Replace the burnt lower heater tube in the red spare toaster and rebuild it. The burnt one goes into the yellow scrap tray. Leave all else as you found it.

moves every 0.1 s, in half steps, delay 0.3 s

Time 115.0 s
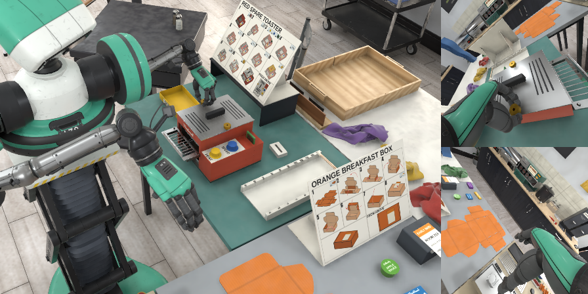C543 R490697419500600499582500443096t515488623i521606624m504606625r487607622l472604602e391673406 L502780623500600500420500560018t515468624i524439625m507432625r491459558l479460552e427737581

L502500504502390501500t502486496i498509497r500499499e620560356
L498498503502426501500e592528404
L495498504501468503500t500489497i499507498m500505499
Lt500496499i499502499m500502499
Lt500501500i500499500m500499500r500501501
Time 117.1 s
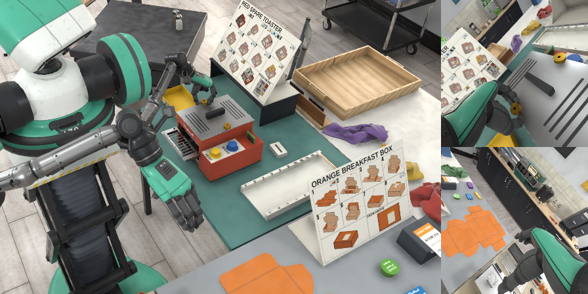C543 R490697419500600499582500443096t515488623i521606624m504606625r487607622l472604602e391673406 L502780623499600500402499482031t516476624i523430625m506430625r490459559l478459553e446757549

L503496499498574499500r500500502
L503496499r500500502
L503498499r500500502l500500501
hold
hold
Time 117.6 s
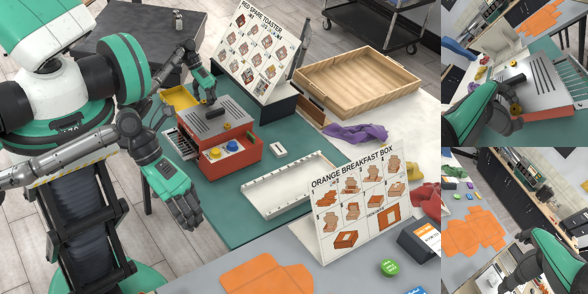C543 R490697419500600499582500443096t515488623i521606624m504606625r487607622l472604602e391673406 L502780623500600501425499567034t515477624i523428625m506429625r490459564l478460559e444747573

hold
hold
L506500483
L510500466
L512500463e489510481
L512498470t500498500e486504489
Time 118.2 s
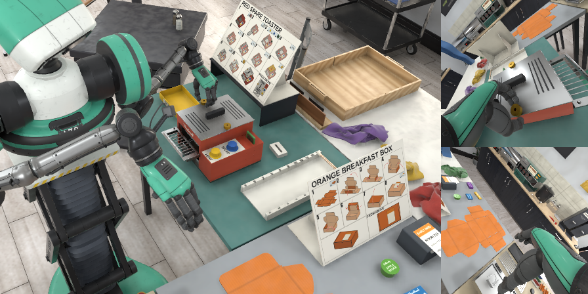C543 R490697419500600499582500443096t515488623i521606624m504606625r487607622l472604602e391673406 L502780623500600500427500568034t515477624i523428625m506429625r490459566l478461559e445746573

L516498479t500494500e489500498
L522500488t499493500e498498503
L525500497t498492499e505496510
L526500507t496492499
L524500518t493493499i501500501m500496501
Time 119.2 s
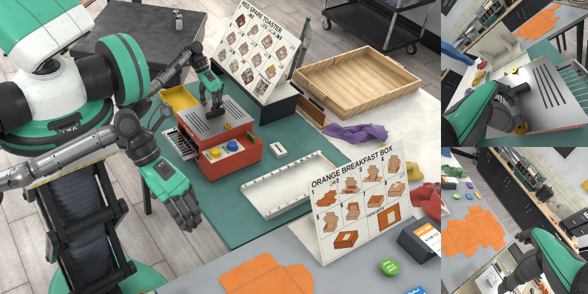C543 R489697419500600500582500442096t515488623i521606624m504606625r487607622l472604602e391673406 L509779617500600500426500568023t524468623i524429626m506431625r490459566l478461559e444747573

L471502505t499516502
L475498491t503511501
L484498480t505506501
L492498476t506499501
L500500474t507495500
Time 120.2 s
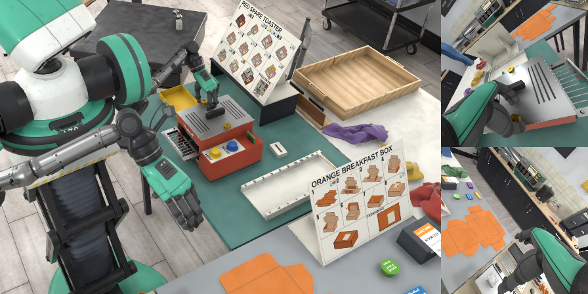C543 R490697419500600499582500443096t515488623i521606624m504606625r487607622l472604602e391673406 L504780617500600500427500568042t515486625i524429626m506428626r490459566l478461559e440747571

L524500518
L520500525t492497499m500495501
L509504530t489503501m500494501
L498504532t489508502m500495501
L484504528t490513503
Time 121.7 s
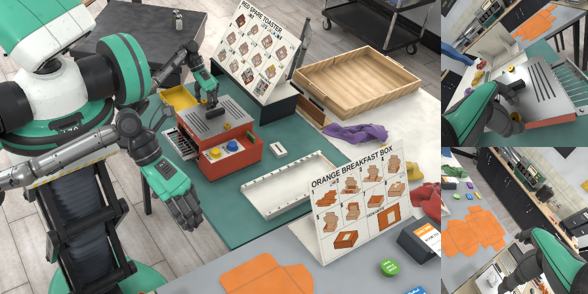C543 R490697419500600499582500443096t515488623i521606624m504606625r487607622l472604602e391673406 L504780618500600500427500568043t514486625i524429626m506428626r490459566l478461559e441747572

L526500507t496491498
L524500518
L522500526t490496499m500495501
L511502531t487502500m500494501
L500504533t487508502
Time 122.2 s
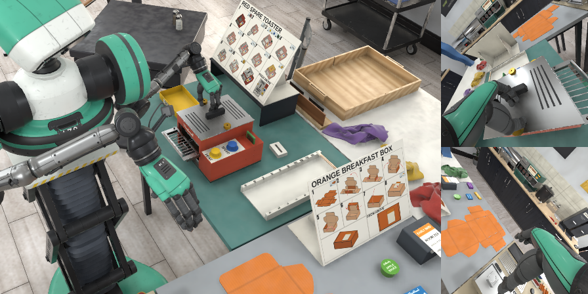C543 R489696419500600499582500443096t515488623i521606624m504606625r487607622l472604602e391673406 L507780616500600500427500568031t523477624i524429626m506432625r490459566l478461559e443748571

L484506528t490513502
L474504522t495516503m500501500
L461502513t500516503
L458500506t504512502m500502500
L470498502t506503501
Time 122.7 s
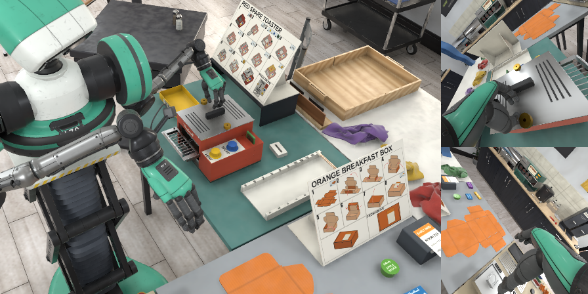C543 R490697419500600499582500442096t515488623i521606624m504606625r487607622l472604602e391673406 L510780621500600500427500569024t509466622i524429626m506427626r490459566l478461559e445745576

Lt506497500
hold
hold
Lt501498500
L502498489
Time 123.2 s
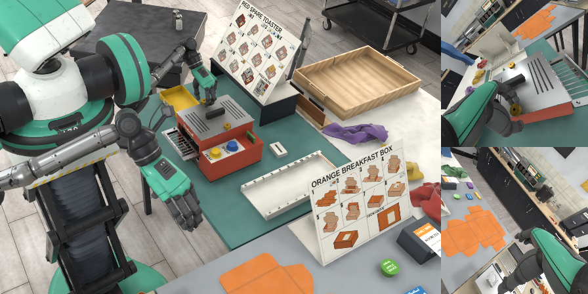C543 R489697419500600499582500443096t515488623i521606624m504606625r487607622l472604602e391673406 L502780623500600500427500568038t513481625i524429626m506429626r490459566l478461559e441745575

L508498472
L514500464
L514500466e503516476
L516498475
L519500481t499494499
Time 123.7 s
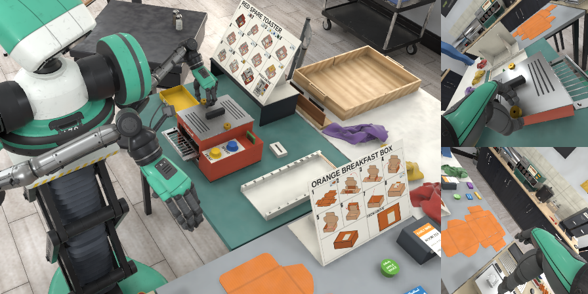C543 R490697419500600499582500443096t515488623i521606624m504606625r487607622l472604602e391673406 L503780621500600500427500568035t515478625i524429626m506429626r490459566l478461559e441746574

L523500493t498492499
L526500504t496492499
L525500513t494492498m500497500
L524500522t491494498m500496500
L518500528t487497499m500495501
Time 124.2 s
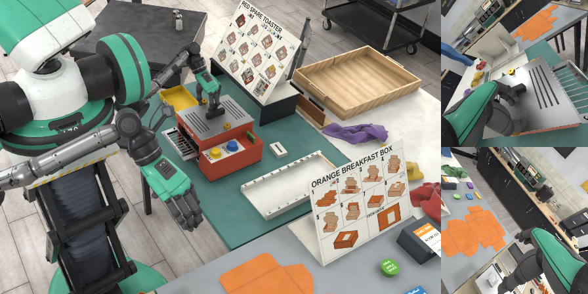C543 R489697419500600499582500443096t515488623i521606624m504606625r487607622l472604602e391674406 L506780615500600500427500568036t519481625i524429626m506431625r490459566l478461559e442748571

L507502533t485504501m500495501
L492506531t487510502m500496501
L479504525t492514502m500499500
L473502513t498515502m500501500
L473500497t502511502m500502500
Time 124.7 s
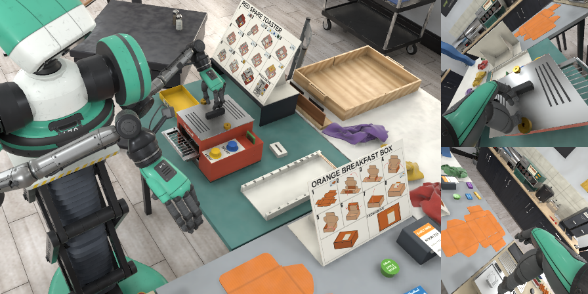C543 R490697418500600500582500442096t515488623i521606624m504606625r487607622l472604602e391674406 L510779619500600500427500568021t515465621i524429626m506428625r490459566l478461559e445746574

L479498484t504506501
L487498475t506499501
L496500473t507496500
L503500473t506493500
L512500477t505491500
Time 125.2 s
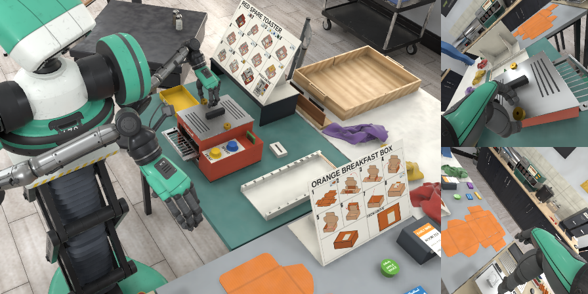C543 R489696419500600499582500443096t515488623i521606624m504606625r487607622l472604602e391674406 L505780621500600500427500568039t508483624i524429626m506428626r490459566l478461559e442746575

L519500481t503489499
L524500492t501489499
L527498503t498490498
L525500513t496493498
L522500521t493496499m500495501
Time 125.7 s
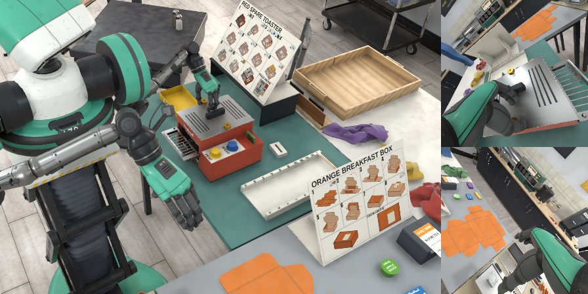C543 R489696419500600499582500443096t515488623i521606624m504606625r487607622l472604602e391674406 L505780616500600500427500568038t519482625i524429626m506429626r490459566l478461559e441748571

L513502527t491502500m500494501
L504502531t489507502
L491504530t490512502m500496500
L479504525t493516503m501500500e501496506
L468504517t497518503m500502500
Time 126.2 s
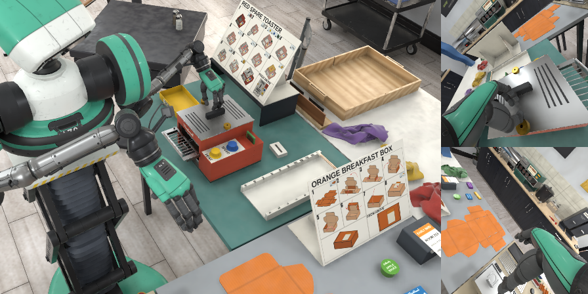C543 R489697419500600500582500442096t515488623i521606624m504606625r487607622l472604602e391674406 L510779618500600500427500568020t520465622i524429626m506430625r490459566l478461559e444746574

L457502511t502518503
L462500504t506512502
L480498501t506501501
Lt504495500
hold
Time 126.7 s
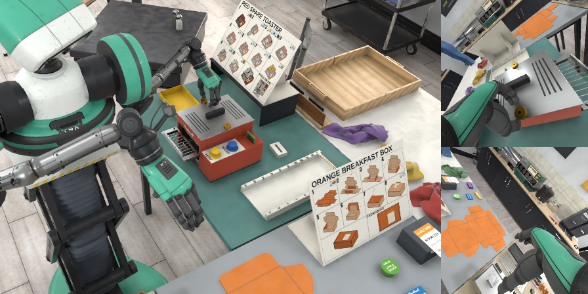C543 R490697420500600499582500443096t515488623i521606624m504606625r487607622l472604602e391674406 L505780623500600500427500569037t509480624i524429626m506428626r490459566l478461559e443745575

Lt501496500
Lt501498500
hold
L502498489
L508498472
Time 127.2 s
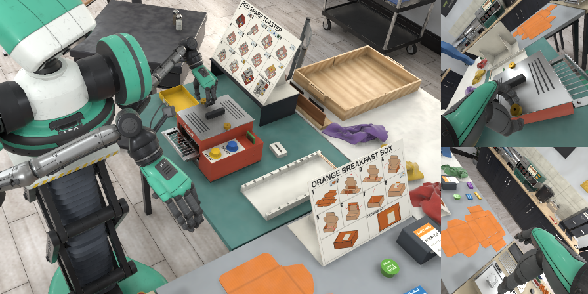C543 R490697419500600499582500443096t515488623i521606624m504606625r487607622l472604602e391673406 L502780623500600500427500568035t514479625i524429626m506429626r490459566l478461559e442745575

L512500463
L512500467
L514500474t501495499
L519500481t500493499
L524500492t498491499
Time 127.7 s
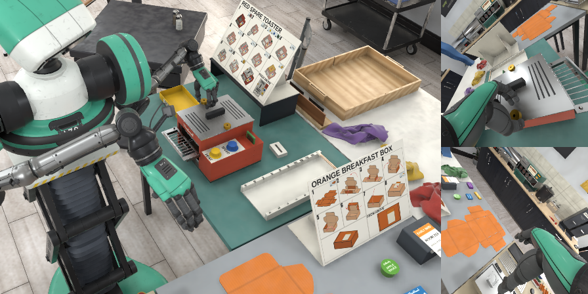C543 R490697419500600499582500443096t515488623i521606624m504606625r487607622l472604602e391673406 L503779619500600500427500568038t515482625i524429626m506429626r490459566l478461559e441747572

L526500504t497492499
L525500513t495492498
L521500523t491494499m500496501
L515502529t488499499m500495501
L505504534t487505501m500495501
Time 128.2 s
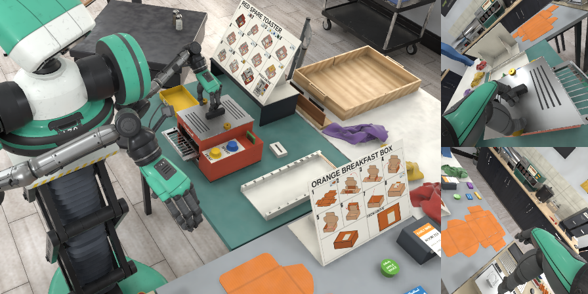C543 R489696419500600499582500443096t515488623i521606624m504606625r487607622l472604602e391673406 L507779615500600500427500568033t522478625i524429626m506432625r490459566l478461559e442748571

L491506532t489511501
L479504525t493515502m500500499
L467502515t498517503
L458500506t502513502m500501500
L465498503t505506501m500501500
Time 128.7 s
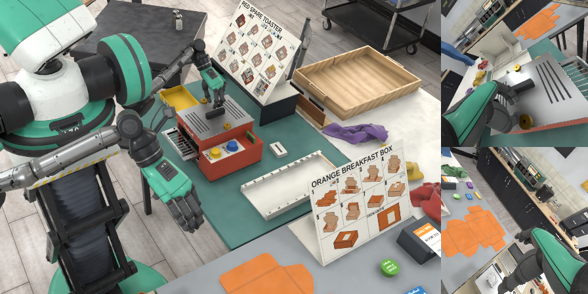C543 R490697419500600499582500442096t515488623i521606624m504606625r487607622l472604602e391674406 L510779621500600500427500569022t510465621i524429626m506427626r490459566l478461559e445745575

Lt506498500
Lt505495500
hold
hold
L499498502t501498500i500504500m500502500
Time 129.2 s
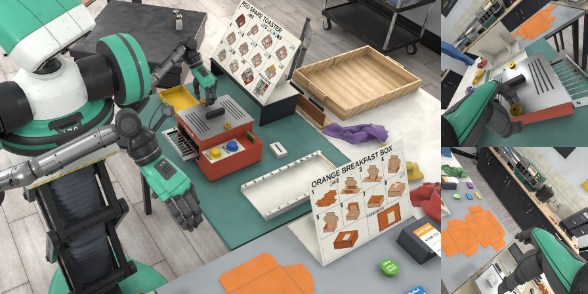C543 R489697419500600499582500443096t515488623i521606624m504606625r487607622l472604602e391673406 L502779623500600500427500568039t512483624i524429626m506428625r490459566l478461559e441745575

Lt501495500i500506500m500504500
Li500506500m500504500
Lt500496500i500506500m500504500
Lt500496500i500506500m500504500
Lt500496500i499502499m500505500
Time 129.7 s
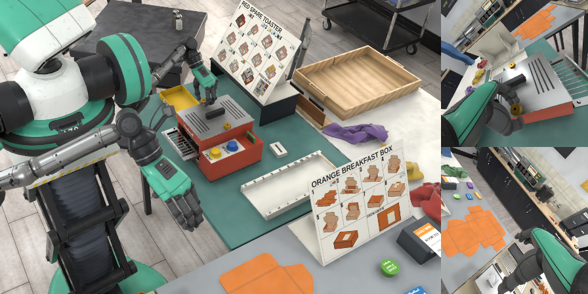C543 R490697419500600499582500443096t515488623i521606624m504606625r487607622l472604602e391673406 L502779623500600500427500568031t515477624i524432626m506430625r490459566l478461559e441745575

Lt499500500i499503499m501500500
Lt500495499i499505499m500502499
Lt501490497i499508498m500504498r500500497l501500497
hold
Lt501490498i499508498m500505499r500500497
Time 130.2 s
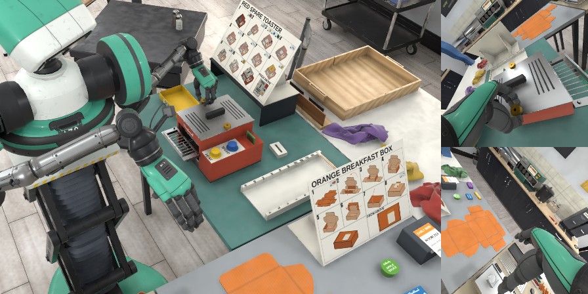C543 R490697419500600499582500442096t515488623i521606624m504606625r487607622l472604602e391673406 L502779623500600500427500568023t515473625i524436626m506434626r490459566l478461559e441745575

Lr500500497l501500498
Lm500505498l500500498
L500500500500478500500r500500497l500500498
L500500500500438500500r500500497l500500498e491532447
L500500500500404500500
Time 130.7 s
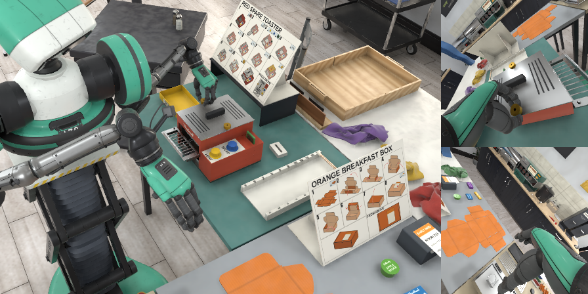C543 R490697419500600499582500443096t515488623i521606624m504606625r487607622l472604602e391673406 L502779623500600500427500568021t515472624i525437626m506435625r490460562l479460556e441745575

L500500500500392500500t501489497i498508497r500499497l500499498
L500500500502392501500t501487496i498509497m499506498l500499498e523544394
L502500501502394501500t501486496i498510497e561540382
L502500501500392500500m500507498r499499499l500499499e584530380
L502500501499392502500
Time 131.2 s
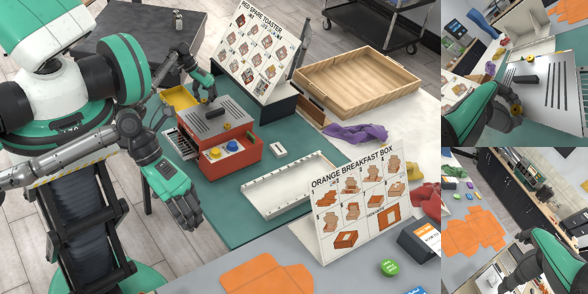C543 R490697419500600499582500442096t515488623i521606624m504606625r487607622l472604602e391674406 L502779623500600500402500520020t515472624i525437626m507435625r490459558l479460553e439752562

L500500500501392503500m500506498r499498499l500499499e570504405
L500500500501392503500
L500498500501392503500
L502500501501392503500
L499500502501392503500
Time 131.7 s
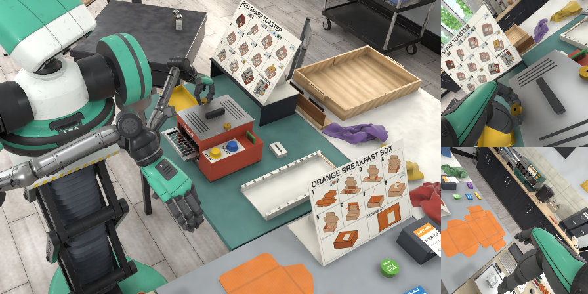C543 R490697419500600499582500442096t515488623i521606624m504606625r487607622l472604602e391674406 L502779623501600499426500432019t516471624i525438626m506436625r490458556l478458551e455758535

L500500500501392503500
L500500500500392504500
L500500500500392504500e586456514
L499496502501414503500
L497492501501454503500
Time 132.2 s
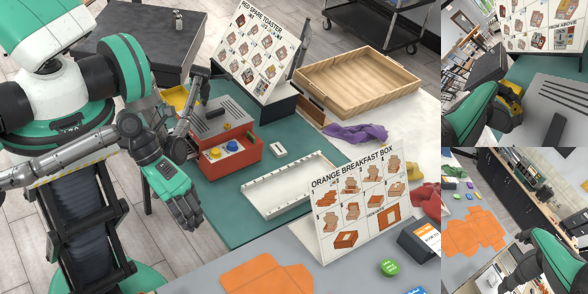C543 R490697419500600499582500443096t515488623i521606624m504606625r487607622l472604602e391674406 L502779623501600500511500401019t516471624i525438626m506436625r490457556l478458551e479751520

L498490499
Lt499489497i498508498m500505498
Lt500487496
Lt500486496i497509497m500506498
hold
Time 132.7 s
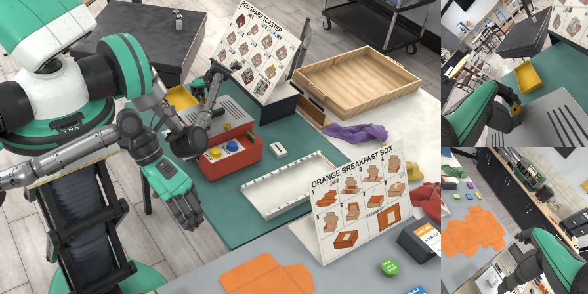C543 R490697419500600499582500443096t515488623i521606624m504606625r487607622l472604602e391673406 L502778623500600500564500423019t516471624i525438626m506436625r490457556l478458551e492744523

L500496500
L498486499
L498476499
L499474502t499491498i499507498m501504498
L500478504
